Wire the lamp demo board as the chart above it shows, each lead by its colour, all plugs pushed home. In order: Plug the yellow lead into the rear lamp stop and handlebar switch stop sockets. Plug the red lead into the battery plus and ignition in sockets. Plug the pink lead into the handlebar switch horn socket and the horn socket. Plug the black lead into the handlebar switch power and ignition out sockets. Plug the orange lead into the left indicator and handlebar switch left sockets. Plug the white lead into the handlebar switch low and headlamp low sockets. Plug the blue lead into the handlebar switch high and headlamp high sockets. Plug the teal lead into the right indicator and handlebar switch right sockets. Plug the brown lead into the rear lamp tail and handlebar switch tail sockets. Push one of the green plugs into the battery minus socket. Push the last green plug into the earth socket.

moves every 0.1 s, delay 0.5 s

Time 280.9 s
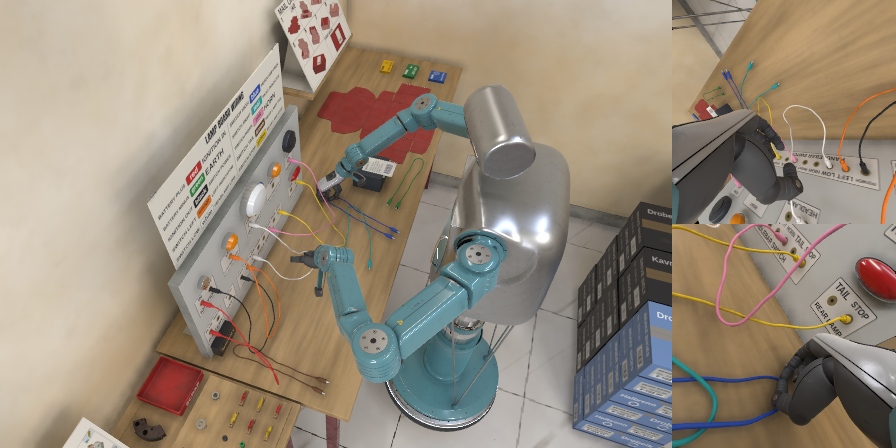C550 R492834556499600499402499481000t518538607i519552608m506543574e575749578 L472781452415538536447436445013t518473607i518433608m506457574e520731357

Rt501507496i502493496
Rm500500497
Ri500493497m500500497
Rm500500497
Rm500500497
Rm500500497
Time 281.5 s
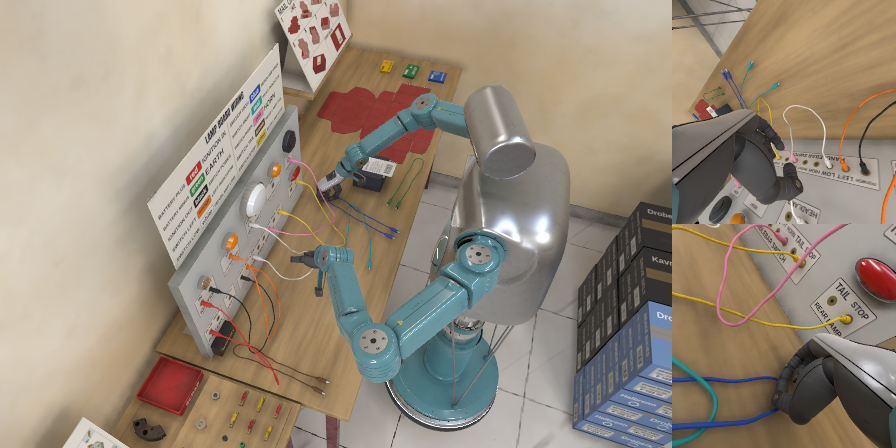C550 R492834556499600500402499481000t518539607i519552608m506544573e575749578 L472781452415539536447436445013t518473607i518433608m506457574e520731357

Rm500500497
R502501501m500500497
R502496501m500500497
R502488500
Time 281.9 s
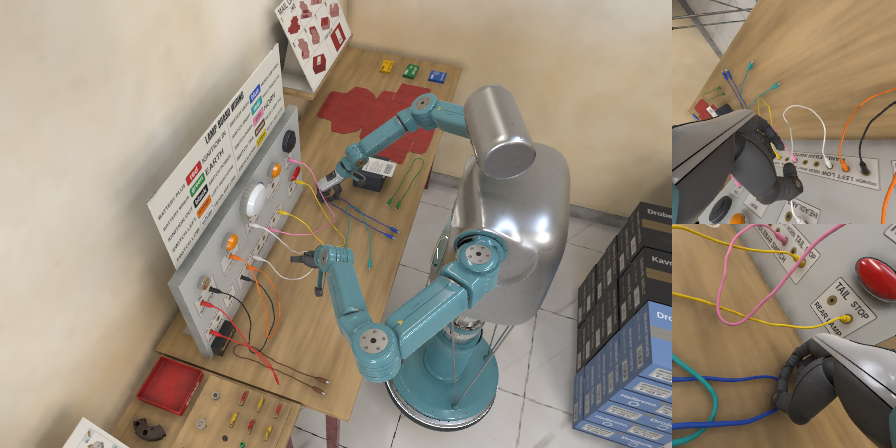C550 R492834556499600500402499481000t518539607i519551608m506544569e575749578 L472781452415538536447436445013t518473607i518433608m506457574e520731357

R503478498m500501498e504485508
R506472496
R510467494m500501499
R514464492500500499500
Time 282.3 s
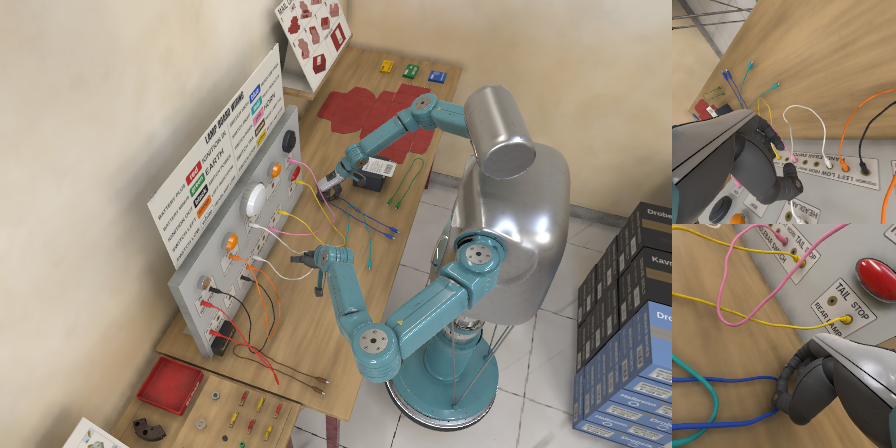C550 R492834556499600500402499481000t518539607i519551608m506544565e575748578 L472781452415539536447436445013t518473607i518433608m506457574e520731357

R517461490
R519460489
R520459488
R520458488
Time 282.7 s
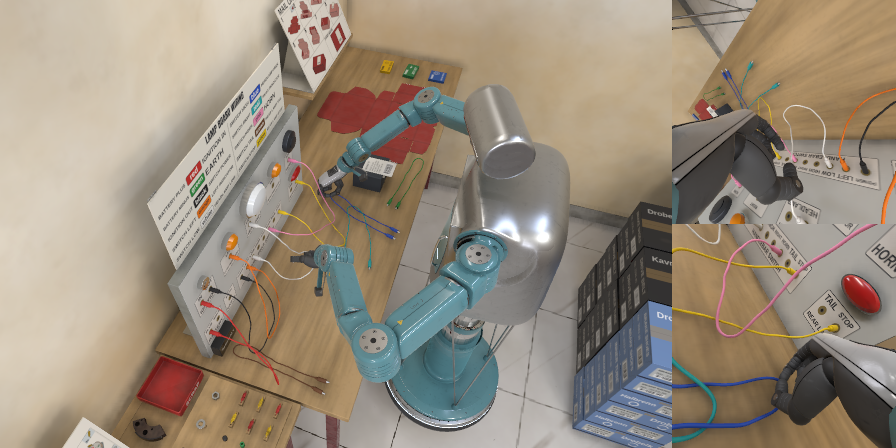C550 R494824555499600500402499481000t518539607i519551608m506545563e579742583 L472781452415538536447436445013t518473607i518433608m506457574e520731357

R519457488e515479508
R518457489e513479506
R516457490e512479505
R513456492e509481503
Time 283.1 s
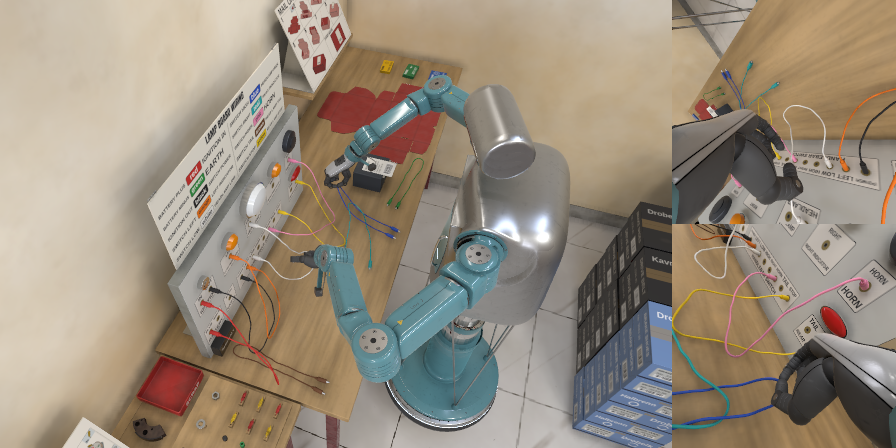C550 R502807551500600500402500481000t518539607i519551608m507545563e587734588 L472781452415538536447436445013t518473607i518433608m506457574e520731357

R511454493
R510453493500499499500
R509453495
R507453496
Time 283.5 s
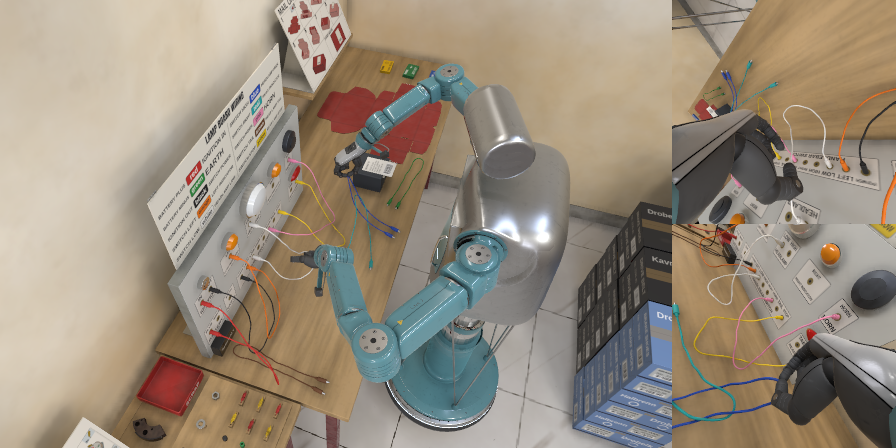C550 R510788546500600500402500481000t518539607i519551608m507545563e594726591 L472781452415538536447436445013t518473607i518433608m506457574e520731357

R505453496
R505454496
R505456496e498478495
R504459497e498479495
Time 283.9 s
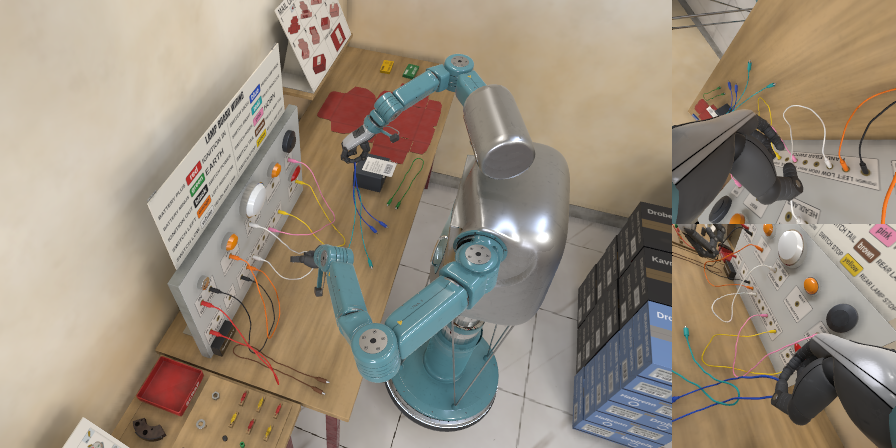C550 R515769543500600500402500480000t518539607i519551608m507545563e597719592 L472781452415539536447436445013t518473607i518433608m506457574e520731357

R504464497
R503470498
R502476499
R502483499
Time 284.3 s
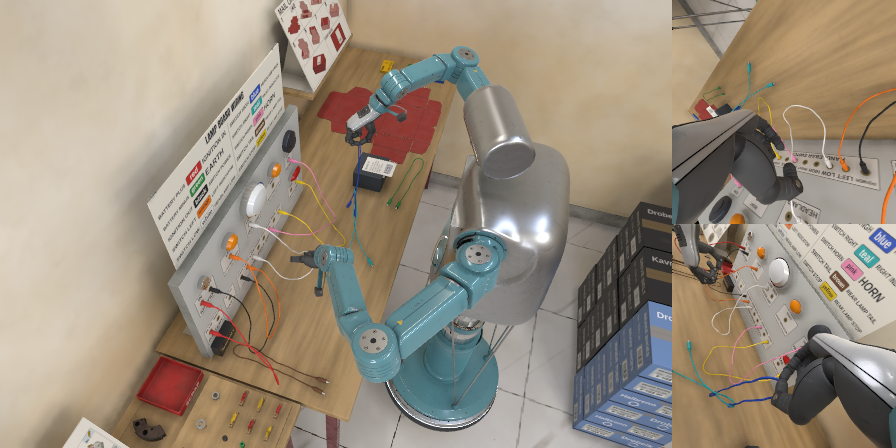C550 R517748541500600500402500480000t518539607i519551608m507545563e597711591 L472781452415539536447436445013t518473607i518433608m506457574e520731357

R501491499
hold
hold
hold
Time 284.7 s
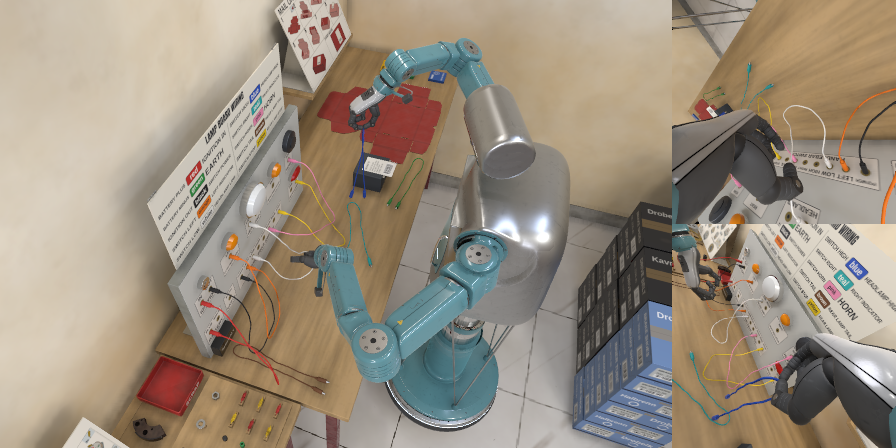C550 R519734540500600500402500480000t518539607i519551608m507545563e596705589 L472781452415539536447436445013t518473607i518433608m506457574e520731357

hold
hold
hold
hold
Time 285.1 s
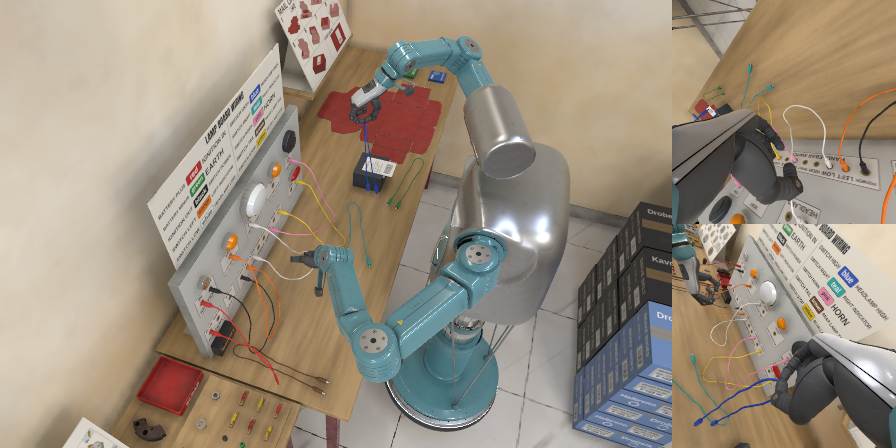C550 R519730540500600500402500480000t518539607i519551608m507545563e596704589 L472781452415539536447436445013t518473607i518433608m506457574e520731357

hold
hold
hold
hold
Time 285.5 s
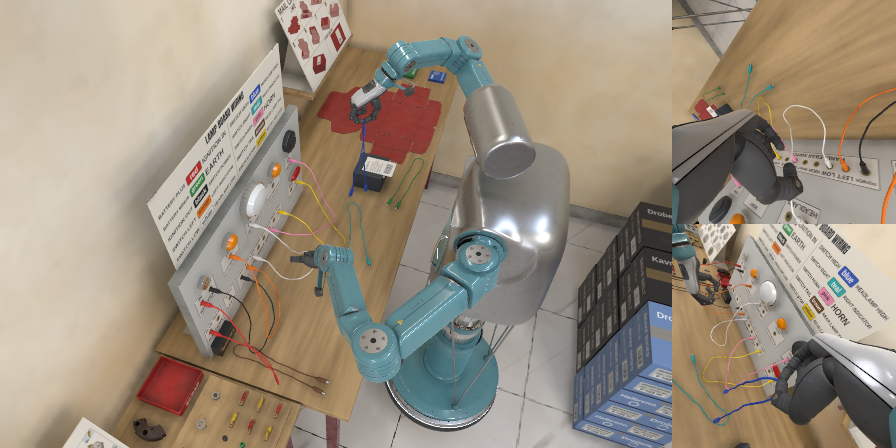C550 R519730540500600500402500480000t518539607i519551608m507545563e596704589 L472781452415539536447436445013t518473607i518433608m506457574e520731357

hold
hold
hold
hold
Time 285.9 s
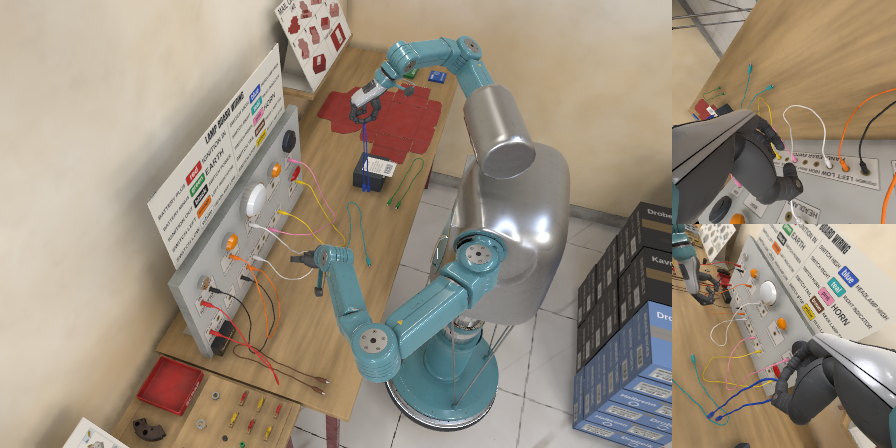C550 R519730540500600500402500480000t518539607i519551608m507545563e596704589 L472781452415539536447436445013t518473607i518433608m506457574e520731357

hold
hold
hold
hold
